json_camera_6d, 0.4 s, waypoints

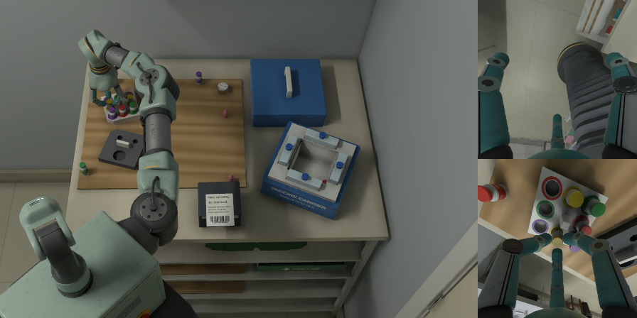R -406 -185 1831, -4 53 84, 17 84 -52, 20, tips 0 -18 147, 16 9 147, -15 8 147. L -670 126 1405, -4 54 84, 67 -61 42, 142, tips 0 82 147, 71 -41 147, -71 -41 147. Base. Camera 2362, 4 -54 -84
{"right": {"position": [-0.406, -0.185, 1.831], "rotation": [0.984, -0.128, 0.123, 0.174, 0.836, -0.521], "gripper": 0.020, "thumb": [0.000, -0.018, 0.147], "index": [0.016, 0.009, 0.147], "middle": [-0.015, 0.008, 0.147]}, "left": {"position": [-0.670, 0.126, 1.405], "rotation": [-0.738, -0.583, 0.341, 0.674, -0.609, 0.417], "gripper": 0.142, "thumb": [0.000, 0.082, 0.147], "index": [0.071, -0.041, 0.147], "middle": [-0.071, -0.041, 0.147]}, "base": [0.000, 0.000, 0.000]}

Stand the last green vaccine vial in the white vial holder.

{"right": {"position": [-0.404, -0.203, 1.803], "rotation": [0.984, -0.128, 0.124, 0.174, 0.836, -0.520], "gripper": 0.025, "thumb": [0.000, -0.020, 0.147], "index": [0.018, 0.010, 0.147], "middle": [-0.018, 0.010, 0.147]}, "left": {"position": [-0.670, 0.126, 1.405], "rotation": [-0.738, -0.583, 0.340, 0.674, -0.610, 0.416], "gripper": 0.142, "thumb": [0.000, 0.082, 0.147], "index": [0.071, -0.041, 0.147], "middle": [-0.071, -0.041, 0.147]}, "base": [0.000, 0.000, 0.000]}
